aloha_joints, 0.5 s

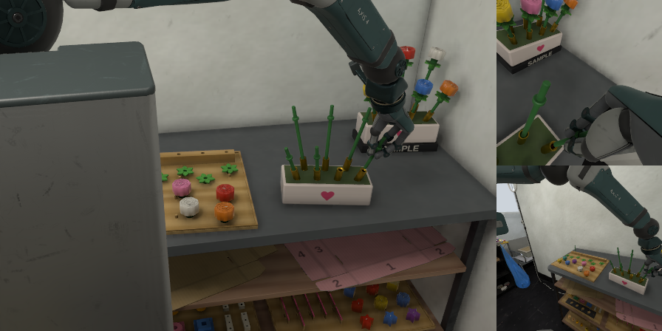R joints 62 82 48 25 33, 420 -617 142, 23 26 -94, 2 -96 -27, 0, tips 15 36 125, 24 50 126, 6 49 125. Torso joints 936. Base. Camera -433 -96 669, 83 -23 -51, -26 -97 2
[1.085, 1.439, 0.842, 0.431, 0.578, 0.00, 0.015, 0.036, 0.125, 0.024, 0.050, 0.126, 0.006, 0.049, 0.125, 0.936, 0.000, 0.000, 0.000]

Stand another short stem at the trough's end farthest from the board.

[1.078, 1.479, 0.786, 0.461, 0.556, 0.00, 0.015, 0.041, 0.124, 0.023, 0.048, 0.125, 0.006, 0.048, 0.125, 0.936, 0.000, 0.000, 0.000]
